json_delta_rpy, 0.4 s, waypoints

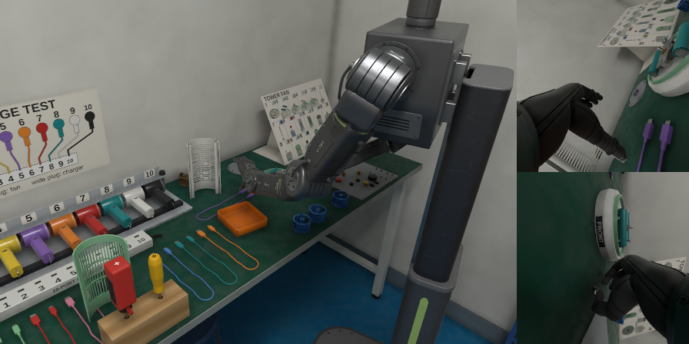R 375 -308 812, 3 -64 -77, 100 2 2, 6, tips 15 26 91, 15 53 92, 5 36 62, -8 34 55, -18 33 50. L 565 -94 886, 65 -27 -71, -40 68 -62, 81, tips 13 10 103, 18 -89 104, 3 -90 105, -11 -90 102, -24 -88 86. Base. Camera -105 964 1582, 43 -76 -48, -86 -51 2

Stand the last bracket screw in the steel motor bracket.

{"right": {"position": {"x": 0.8, "y": 0.8, "z": -5.1}, "rotation": {"roll": -13.4, "pitch": 0.7, "yaw": 4.8}, "thumb": {"thumb_x": 0.1, "thumb_y": -0.3, "thumb_z": 0.0}, "index": {"index_x": 0.0, "index_y": 0.0, "index_z": -0.1}, "middle": {"middle_x": -0.8, "middle_y": 0.0, "middle_z": -0.3}, "ring": {"ring_x": 0.0, "ring_y": 0.0, "ring_z": 0.1}, "little": {"little_x": 0.1, "little_y": 0.0, "little_z": 0.1}}, "left": {"position": {"x": 0.0, "y": 0.2, "z": 0.0}, "rotation": {"roll": 0.0, "pitch": -0.1, "yaw": 0.0}, "thumb": {"thumb_x": -0.1, "thumb_y": 0.0, "thumb_z": 0.0}}, "base": {"forward": -0.1, "left": 0.0, "turn_left": 0.0}}
